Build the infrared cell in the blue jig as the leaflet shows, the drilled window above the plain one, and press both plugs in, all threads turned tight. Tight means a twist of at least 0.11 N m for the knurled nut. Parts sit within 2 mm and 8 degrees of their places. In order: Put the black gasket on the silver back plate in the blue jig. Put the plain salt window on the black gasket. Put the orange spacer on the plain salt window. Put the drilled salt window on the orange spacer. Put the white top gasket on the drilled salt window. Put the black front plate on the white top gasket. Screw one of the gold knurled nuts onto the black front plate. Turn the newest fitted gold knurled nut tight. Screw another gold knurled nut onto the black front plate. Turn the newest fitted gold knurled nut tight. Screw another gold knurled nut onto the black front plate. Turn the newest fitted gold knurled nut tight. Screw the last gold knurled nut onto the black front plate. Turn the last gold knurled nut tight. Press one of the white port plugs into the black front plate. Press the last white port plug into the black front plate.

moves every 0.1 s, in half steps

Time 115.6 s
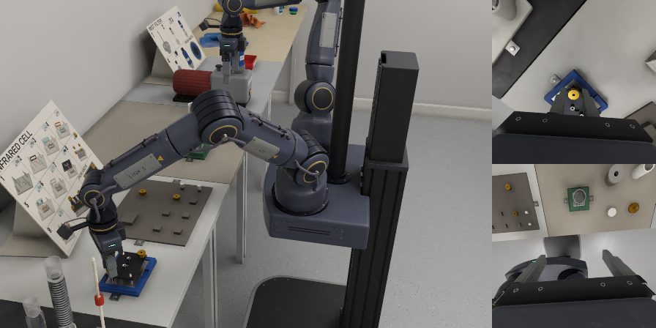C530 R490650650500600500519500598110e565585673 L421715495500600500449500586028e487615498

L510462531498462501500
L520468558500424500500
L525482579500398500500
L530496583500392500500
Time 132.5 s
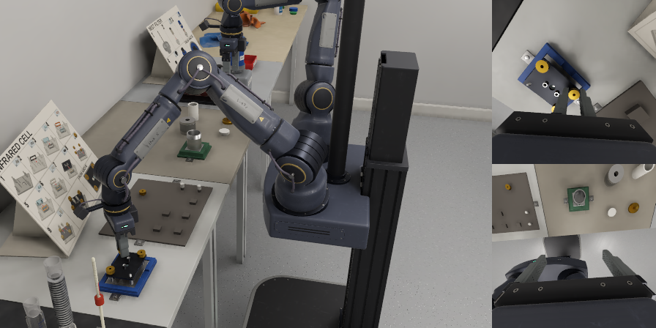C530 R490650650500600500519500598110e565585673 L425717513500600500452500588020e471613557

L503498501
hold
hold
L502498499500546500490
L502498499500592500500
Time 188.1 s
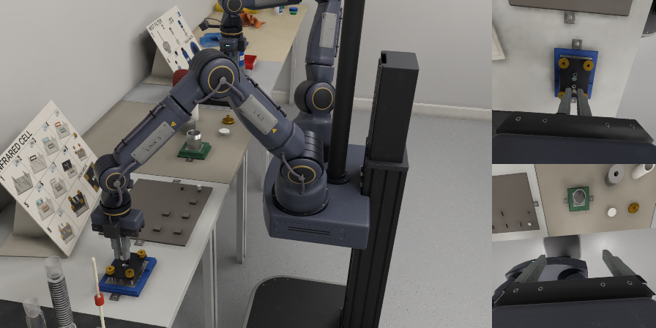C530 R490650650500600500519500598110e565585673 L429709499500600500598500479010e484601525

hold
hold
L501498502
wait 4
L501498502
hold
hold
L503498501
hold
hold
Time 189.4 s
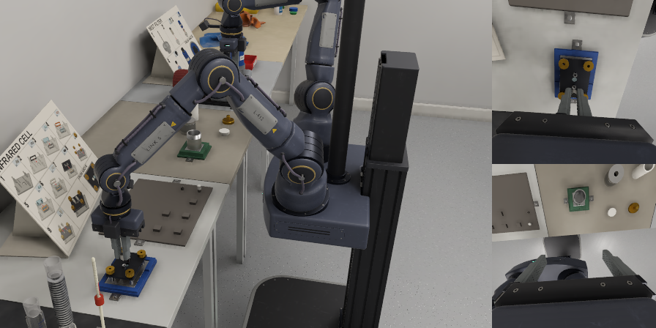C530 R490650650500600500519500598110e565585673 L429709499500600500598500479010e484601525

L501504502
L502510503
L504516502
L503516501
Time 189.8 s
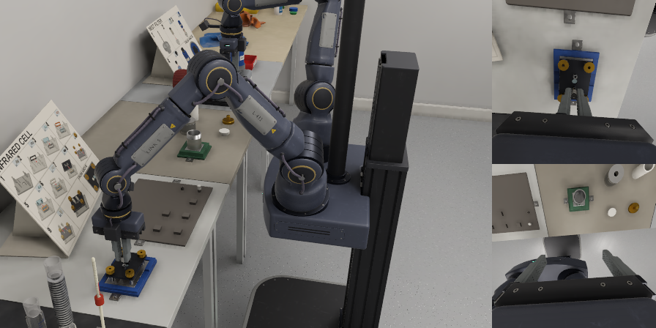C530 R490650650500600500519500598110e565585673 L429711499500600500598500479010e483602525

L503514501
L501512502
hold
L503502501
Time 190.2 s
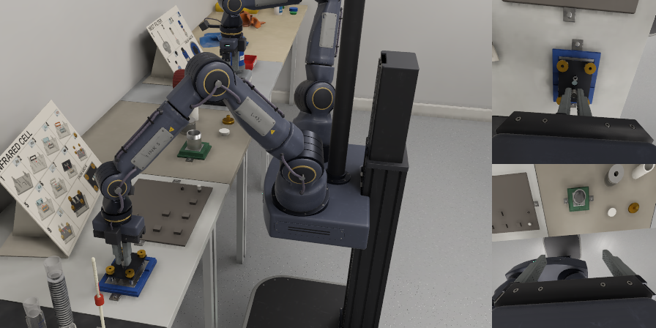C530 R490650650500600500519500598110e565585673 L429714500500600500598500479010e482603525

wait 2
L502502499
L502506499
L501510502
L501514502
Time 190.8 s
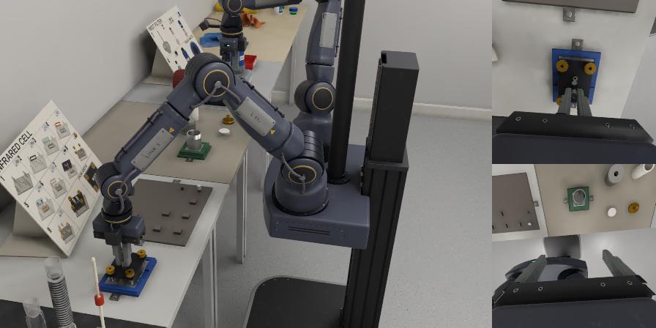C530 R490650650500600500519500598110e565585673 L429714499500600500598500479010e482604525

L501520502
L503522501
L503522501
hold
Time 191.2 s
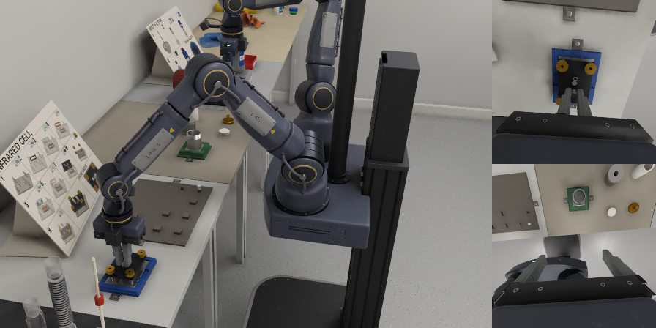C530 R490650650500600500519500598110e564585672 L429715499499600500598501479010e481604525

hold
hold
L503508501
L503496501
L503494501
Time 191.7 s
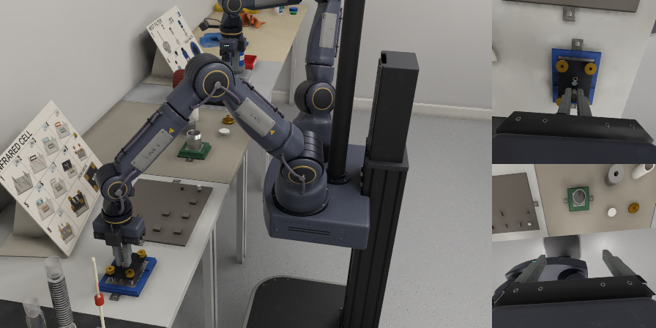C530 R490650650500600500519500598110e564585672 L429715499500600500598500479010e482604525

hold
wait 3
L503498501
hold
hold
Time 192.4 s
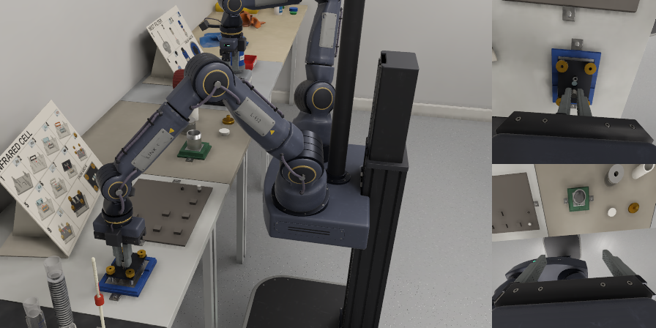C530 R490650650500600500519500598110e565585673 L429715499500600500598500479010e482604525

hold
hold
hold
hold
hold
L503498501500500500510
L503498501500500500508
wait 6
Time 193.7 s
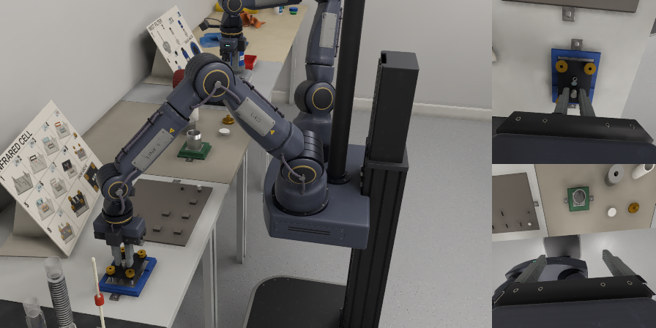C530 R490650650500600500519500598110e565585673 L429715499500600500598500479018e482604525

L501484502
L503468508500500500505
L513464537
L528474568
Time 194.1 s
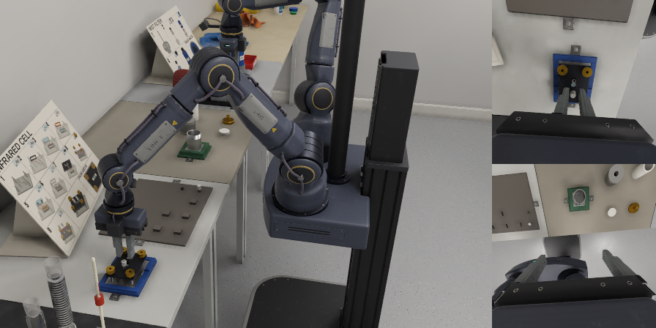C530 R490650650500600500519500598110e565585673 L430709504500600500598500479018e485601526

L535486591
L540496600
L540502602
L542502606
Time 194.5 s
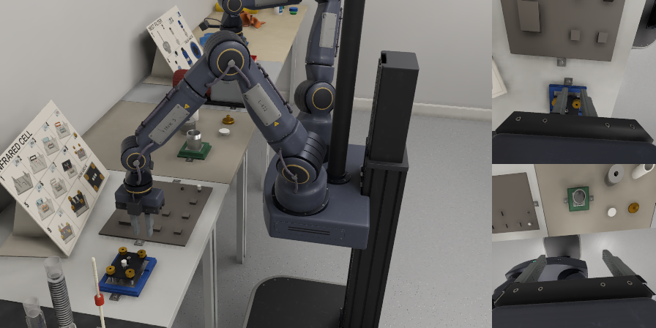C530 R490650650500600500519500598110e565585673 L438709524500600500598500479023e491594534

L540502602
L544504605
L541504601
L541504604
